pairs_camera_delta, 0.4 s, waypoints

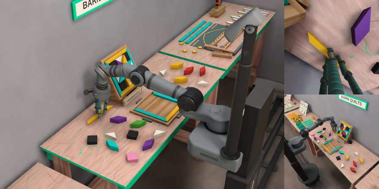R -246 110 2281, -11 79 61, 81 43 -40, 35. Base. Camera 1377, 0 -83 -55

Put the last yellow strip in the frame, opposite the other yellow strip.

position x=+6 y=-41 z=-28 rotation rx=+0.1 ry=-3.5 rz=-2.5 grip=-5 | base forward=+0 left=+0 turn_left=+0.0
